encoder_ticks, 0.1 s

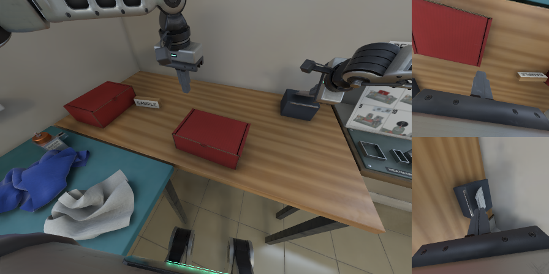R joints 116 50 -123 101 -124 55 -13, 602 -288 145, 73 -14 -67, 66 -12 74, 0. L joints 114 33 -103 90 105 -84 40, 501 134 177, 14 -3 -99, 25 97 0, 0. Torso joints 269. Base. Head 9 48. Camera 118 12 391, 66 10 -74, 16 -99 0
3371,2622,650,3202,632,2670,1901,0,3346,2418,871,3066,3241,1091,2506,0,269,0,0,2048,2150,2594

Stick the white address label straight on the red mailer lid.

3411,2598,682,3249,669,2747,1925,0,3345,2416,871,3065,3241,1092,2506,0,270,0,0,2048,2151,2593
